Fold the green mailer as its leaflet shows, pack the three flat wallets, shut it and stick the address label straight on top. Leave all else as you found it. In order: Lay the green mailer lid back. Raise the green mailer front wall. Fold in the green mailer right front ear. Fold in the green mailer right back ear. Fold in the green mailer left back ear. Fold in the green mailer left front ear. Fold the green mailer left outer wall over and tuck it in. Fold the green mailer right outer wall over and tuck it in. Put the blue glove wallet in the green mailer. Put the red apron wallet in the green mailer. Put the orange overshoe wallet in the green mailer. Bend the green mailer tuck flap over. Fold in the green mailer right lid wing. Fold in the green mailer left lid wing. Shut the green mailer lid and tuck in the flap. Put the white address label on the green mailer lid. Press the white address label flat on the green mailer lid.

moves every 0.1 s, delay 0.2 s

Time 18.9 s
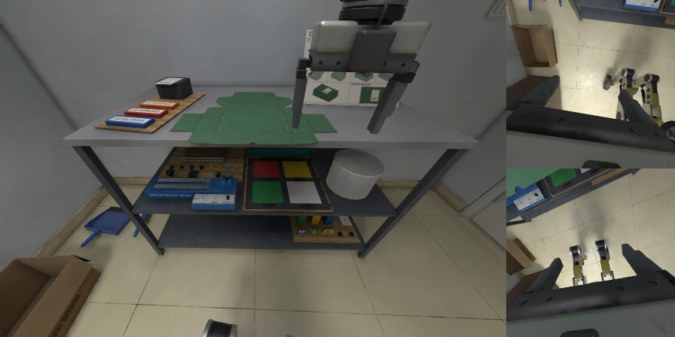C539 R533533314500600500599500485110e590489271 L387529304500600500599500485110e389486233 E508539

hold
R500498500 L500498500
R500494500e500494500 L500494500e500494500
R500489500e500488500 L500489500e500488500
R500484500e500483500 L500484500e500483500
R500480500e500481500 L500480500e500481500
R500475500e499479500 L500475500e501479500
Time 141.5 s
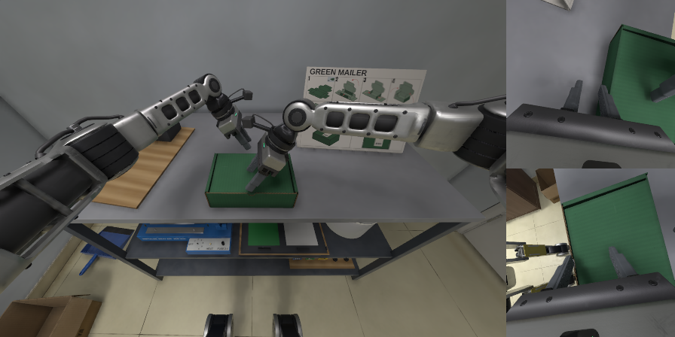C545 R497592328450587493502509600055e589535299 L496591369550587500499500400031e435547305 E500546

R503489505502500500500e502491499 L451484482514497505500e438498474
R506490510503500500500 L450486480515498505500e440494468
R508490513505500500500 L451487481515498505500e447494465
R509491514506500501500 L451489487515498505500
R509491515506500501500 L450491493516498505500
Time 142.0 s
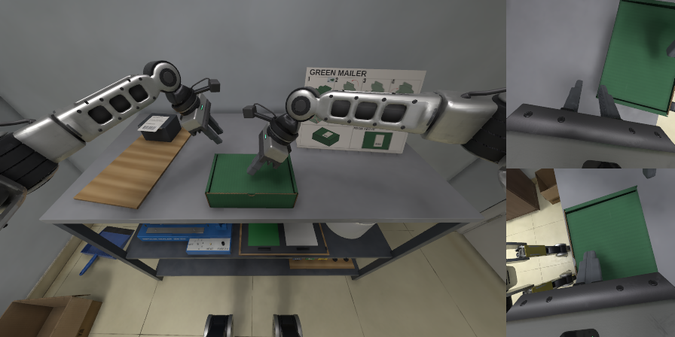C545 R499587330450587496502506600000e590532299 L472581361543587523503524403031e404546293 E500546

R509491516506500501500 L450495502518497505500
R508490515506500500500 L450498510519497506500
R509491515506500500500 L450502517519497506500
R509491515506499501500 L449503522519496506500
R509491515506499501500 L448504523520496506500
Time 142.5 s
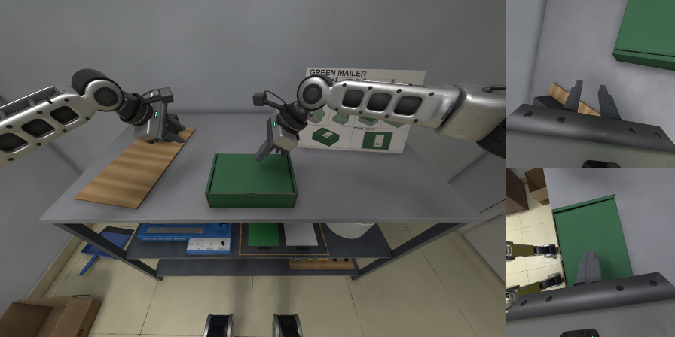C545 R504581338449586506502494600000e593530297 L444577360532579553504555416031e384545274 E500546

R509491515506500501500 L449504523520496506500
R509491514506500501500 L449504523520496506500
R508491513506500500500 L449504523520496507500
R505494509504500500500 L449504523521495506500
L453504522519496505500
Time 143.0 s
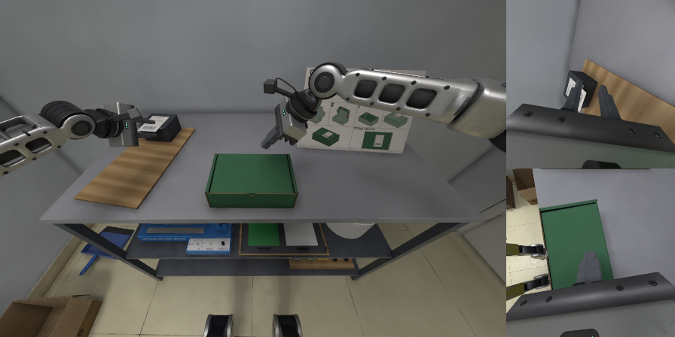C545 R509576346448584515501483599000e596530295 L416579372520556580501582443031e377546261 E500546

L472503513512498504500
L491500504
hold
hold
L499511507509500498500
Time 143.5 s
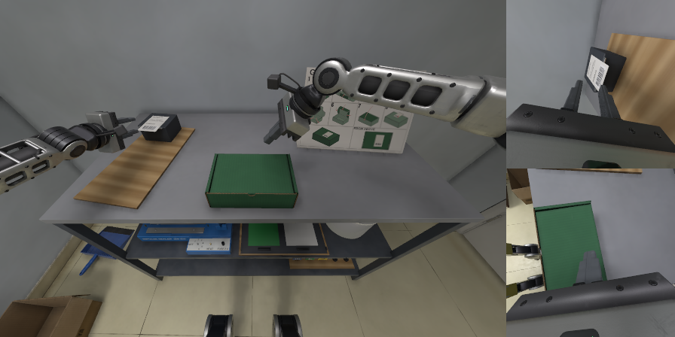C545 R510575348448583518501480598000e596529295 L397580381511534593495594466031e378550259 E500546

L498522513518501497500
L497529513519502497500
L495526512518501498500
L498518513513500499500
L501510516506499499500e521515518
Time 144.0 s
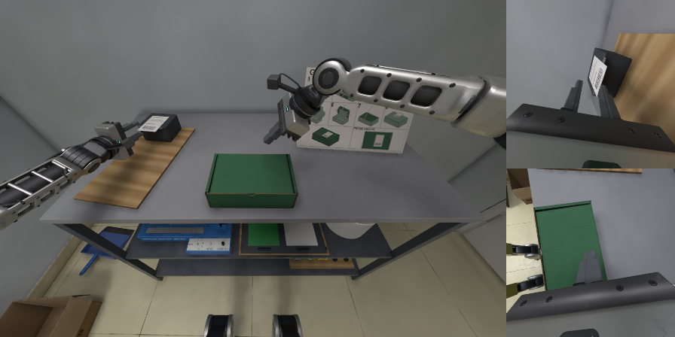C545 R510575348448583518501480598000e596529295 L396588385514514598498599486031e384566260 E500546

L502502519503499499500e517505520
L503503518502500500500e515501521
L502502512
hold
hold
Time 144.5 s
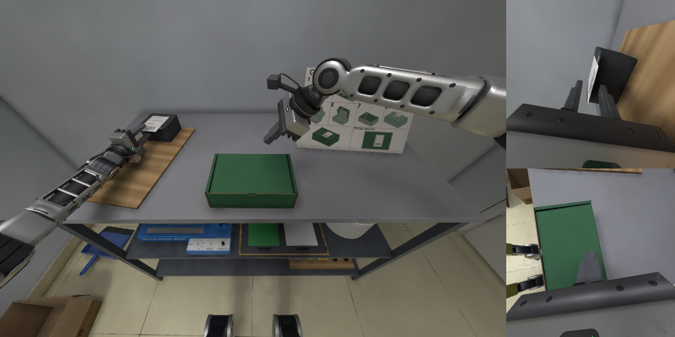C545 R510575348448583518501480598000e596529295 L396593394514500599500600500031e396574270 E500546

hold
hold
L500500500500500500469
hold
hold
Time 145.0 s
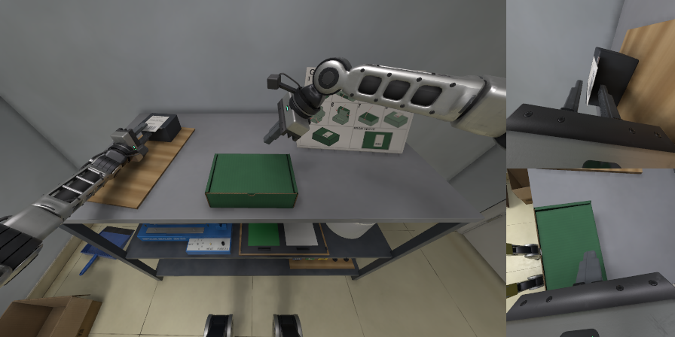C545 R510575348448583518501480598000e596529295 L396593395514500599500600500031e397574271 E500546

hold
hold
hold
L500499500
L500496500
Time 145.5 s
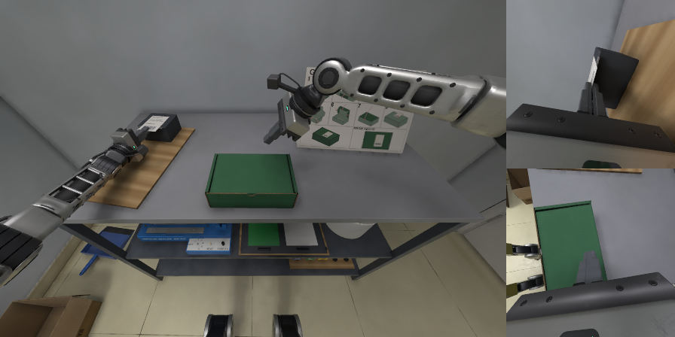C545 R510575348448583518501480598000e596529295 L396593395514500599500600500000e397574271 E500546

L500491500
L500480500
L500472500
L501469499
L509473499498501501500
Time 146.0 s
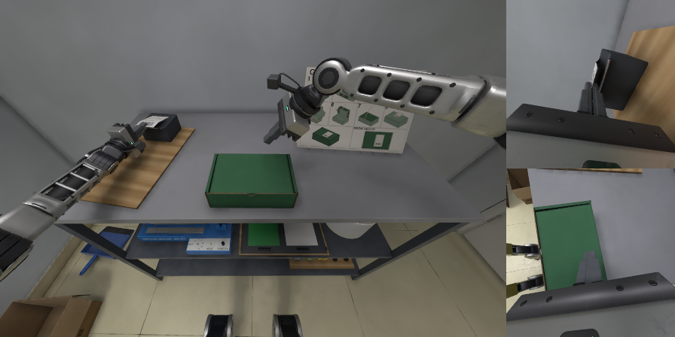C545 R510575348448583518501480598000e596529295 L396587395514500599500600500000e395572270 E500546

L522479498496502502500
L536485496494503504500
L548491494491505506500
L554495492490505507500
L555496489491505507500
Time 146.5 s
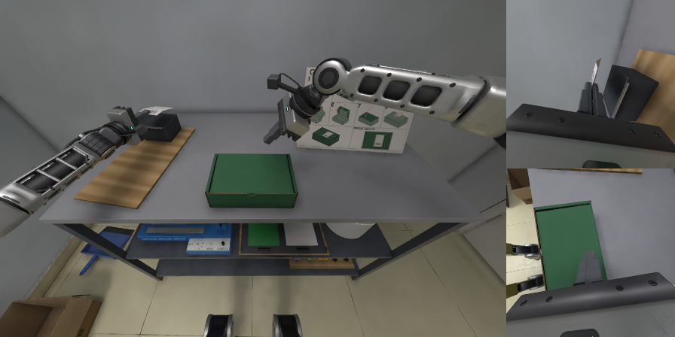C545 R510575348448583518501480598000e596529295 L408575393517508598495600492000e389566268 E500546

L555496485492505507500
L555496483493504507500
L555497482495504506500
L553498479496503505500
L552498477498503505500
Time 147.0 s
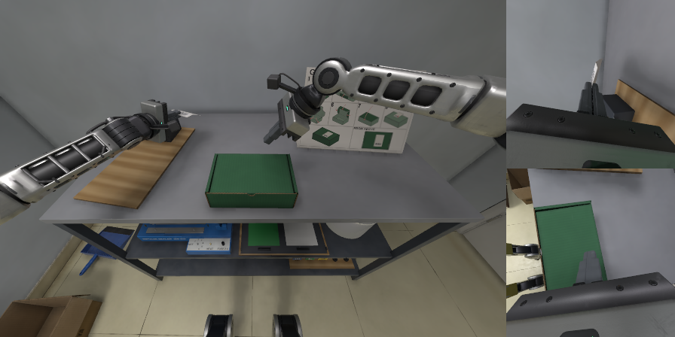C545 R510575348448583518501480598000e596529295 L439573386523526594480596478000e388560272 E500546

L552499476499502505500
L551501474499502504500
L550502472501501503500
L548503471503500502500
L547504469504499501500
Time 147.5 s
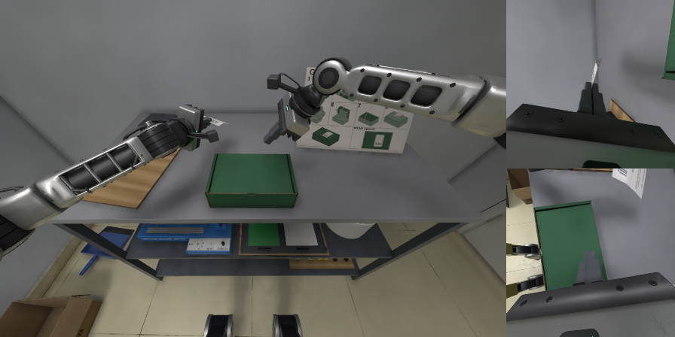C545 R510575348448583518501480598000e596529295 L467572372524531592471593477000e396565278 E500546

L546506467505497499500
L544508465507496497500
L541510462508495495500
L536512458509492492500
L529514455510489488500
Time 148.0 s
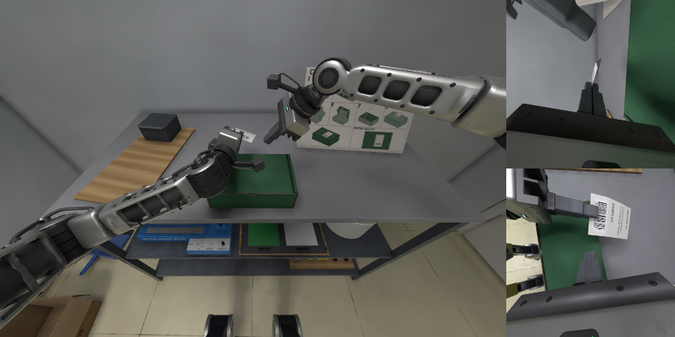C545 R510575348448583518501480598000e596529295 L492576354520521596474595485000e413580280 E500546

L519517452512486484500
L511515457511487484500
L505507476506493491500
hold
hold
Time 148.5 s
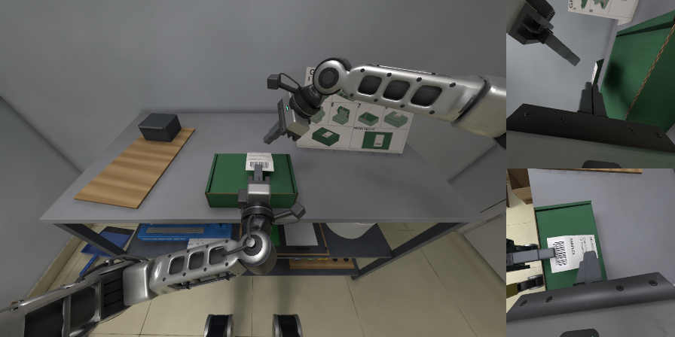C545 R510575348448583518501480598000e596529295 L504584330502501600500600499000e433598265 E500546

hold
R495507499e497500502 L498508499497499500500
R490514499e495502503 L496516498494498500500
R489517499e492504505 L497518498493499500500
R490516500 L499515499494500500500
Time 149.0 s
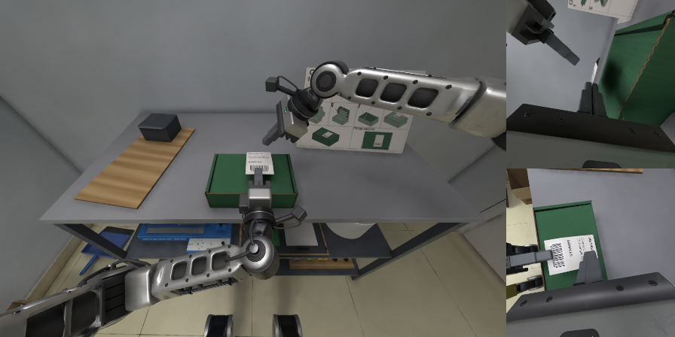C545 R508577348448583518501480598000e595529295 L504586329500504600500600496000e434599263 E500546

R490516500 L500509500496500500500
R490517499
R493518499 L500500500
R496519499
R499517500
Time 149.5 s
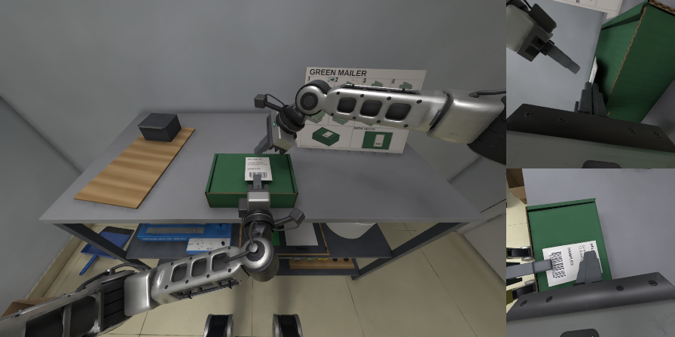C545 R503586348448583518501480598000e591532298 L503591329500511599500599489000e434600261 E500546

R500515500
R500513500
R500511500
R500508500
hold
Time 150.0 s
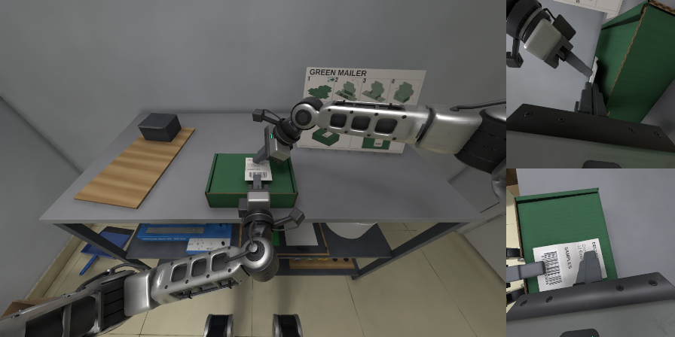C545 R502593348447583518501479598000e590537298 L503591329500511599500599489000e434600261 E500546

hold
hold
L500499500500500500513
L500497500
L500497500
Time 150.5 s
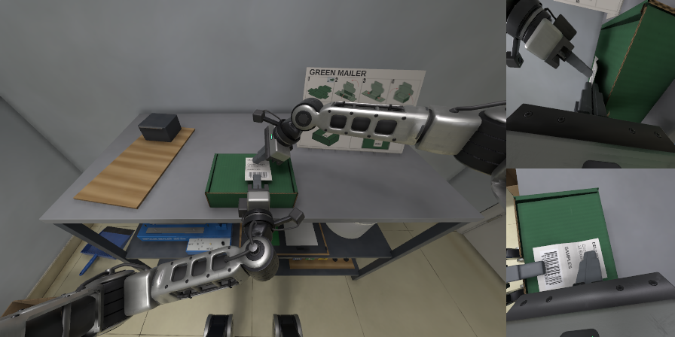C545 R502594348447583518501479598000e590537298 L503591329500511599500599489001e434600261 E500546

L500498498
L500500489
L499500481500501500500e495501493
L495499482500506500500
L490498488499513499500
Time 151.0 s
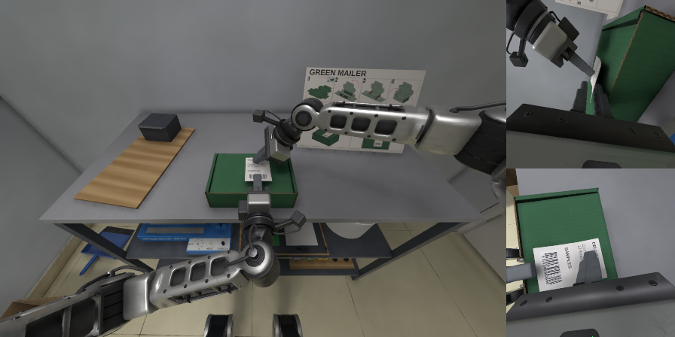C545 R502594348447583519501479598000e590537298 L503590326500511599500599489013e434600260 E500546

R500505500 L485497495499520497500
R500502500 L481496500499525496500
R500496496 L477494502498526497500
R500490490 L475493501497523497500
R500490480 L472492502497519497500
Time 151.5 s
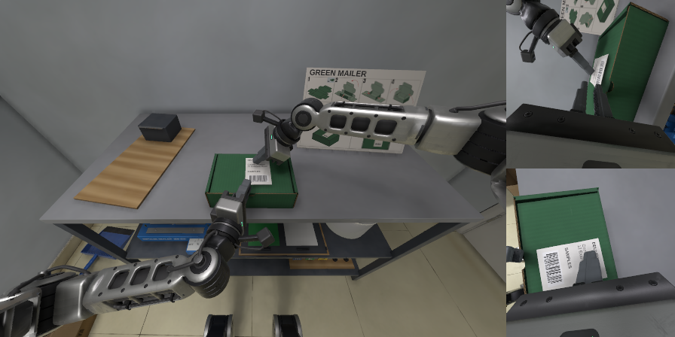C545 R502594348448583518501480598000e590537298 L496589321533512594500599487013e411593259 E500546

R500497474e511493494 L470492503497515497500
R500506481e507498496 L467492504497512498500
R500511493e501503499 L465492505496511498500
R500513499e499506500 L465491506496510498500
R500509500e499503500 L467491505497510498500
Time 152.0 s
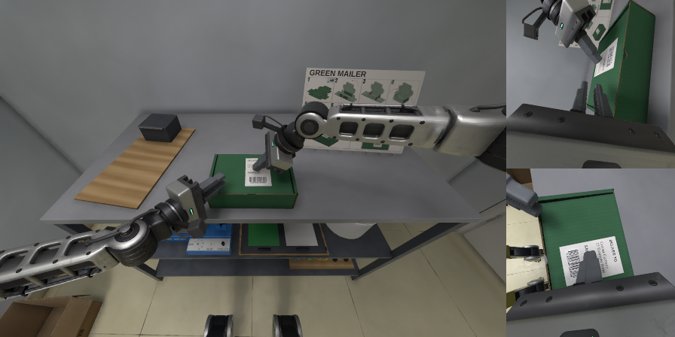C545 R502593338448583518501479598000e594535296 L479584323561515578501598481013e382566253 E500546

L477495503498507498500
R500505499 L486499502498504499500e495491490
R500503499 L494497501499504499500e499499492
R500502499 L497495501499504498500e503514486
R500500499 L491498502498502499500e506523479
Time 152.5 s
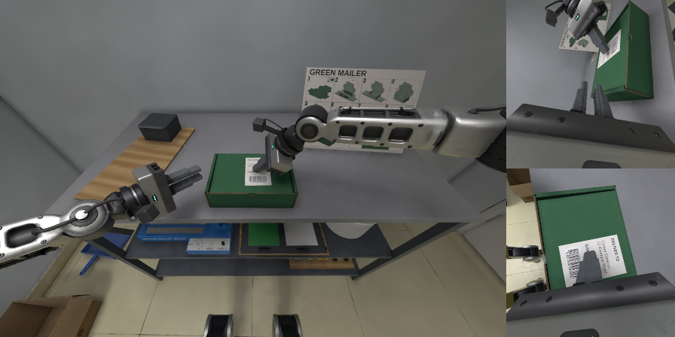C545 R502594338447583519501479598000e594535296 L466580324571516568500597477013e373552243 E500546

R500498499 L487500503498501501500
R500497499 L488499503499501500500
R500495497 L491498501500502499500e510523483
R500493488 L495499500e506513490
R500494482 Le502504498
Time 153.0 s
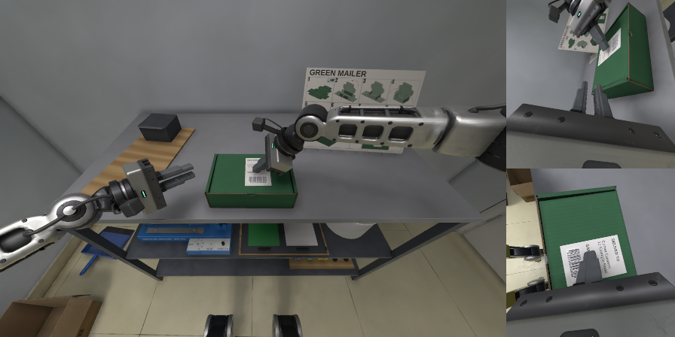C545 R502593338448583518501480598000e594535296 L461580325574518564500596474013e376562233 E500546

R500500480
R500507484
R500512492
R500512498
R500508500
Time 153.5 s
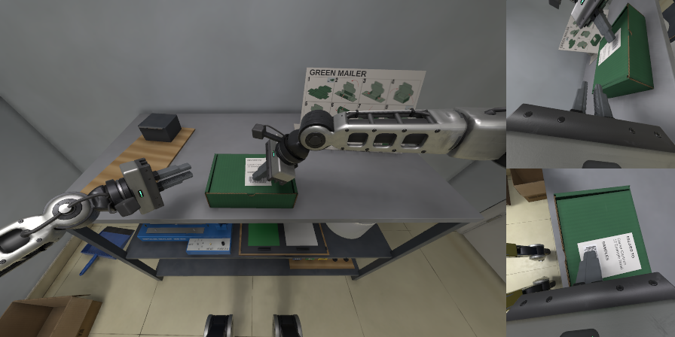C545 R502593329448583518501479598000e597534294 L460579325575517564500597474013e378565231 E500546

R500508500
L499500501
hold
hold
R502494500499500499540 L493498503498500500540
R506482499499500499540 L486495506496500500540
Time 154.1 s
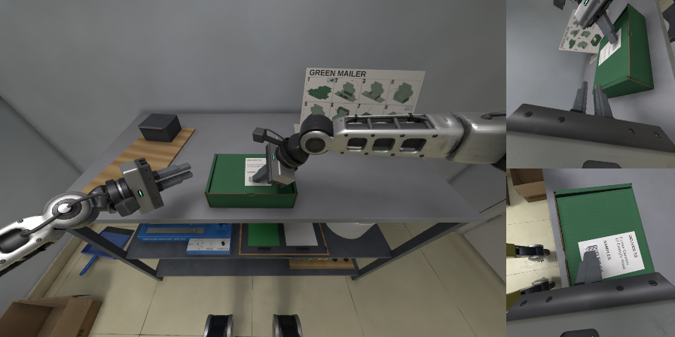C545 R502595330447583519501479598000e597535294 L460579325575517564500597474013e378565231 E500546

R519475497500500500540 L483493506495500500540
R534475496500500500530 L483492505495500500525
R543478496 L483493506496500500500
R546480495e532491467 L483494506496500500500
R547480495e530493465 L483494505495500500500
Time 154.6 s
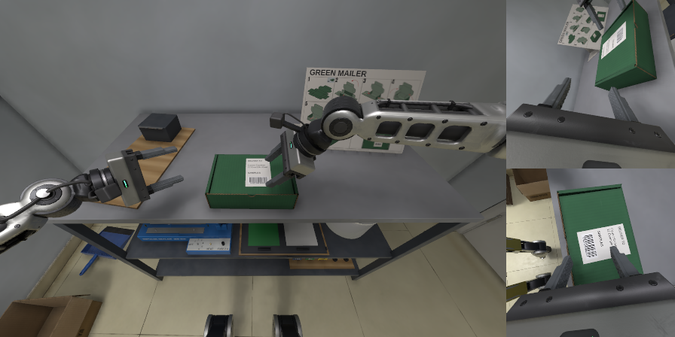C545 R513584328448583518502480598070e604531288 L452576328575522562500594467071e376561231 E500546

R547479495e528496463 L483493505495499500500
R547480495e523496464 L484493506496500500500
R547481495 L485494506496500500500
R547480495 L490496504
R544481495
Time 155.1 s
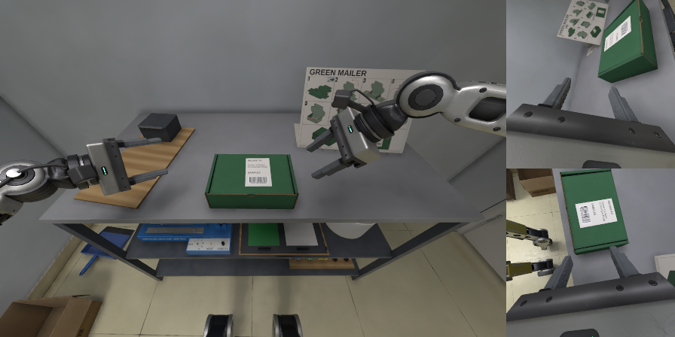C545 R539572325448583518501480598070e620527269 L443572331575527560500591459071e374556231 E500546

R527489497
hold
hold
hold
hold
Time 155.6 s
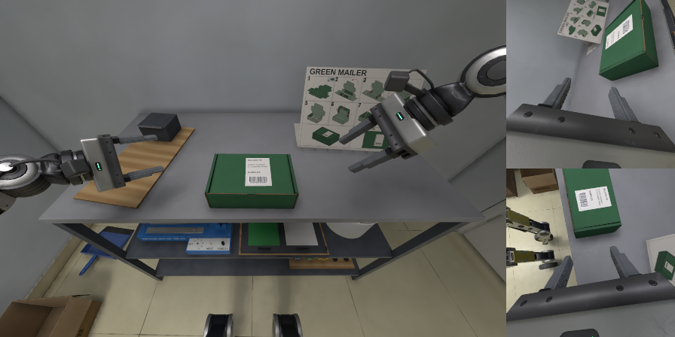C545 R554566323448583518501480598070e626528256 L441571332575528560500591458071e374556231 E500546

hold
R500500500
hold
hold
hold
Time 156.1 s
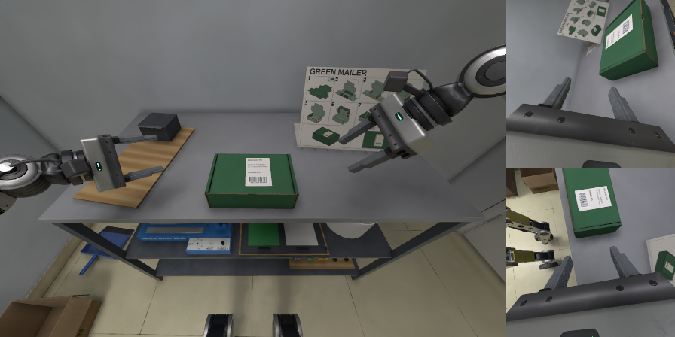C545 R554566323448583518501480598070e626528256 L441571332575528560500591458071e374556231 E500546

hold
hold
hold
hold
hold
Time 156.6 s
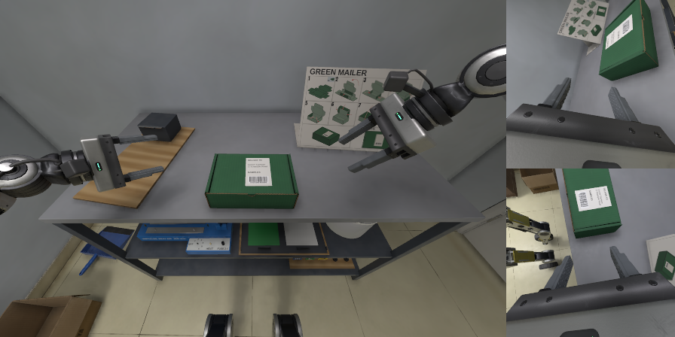C545 R554566323448583518501480598070e626528256 L441571332575528560500591458071e374556231 E500546

done
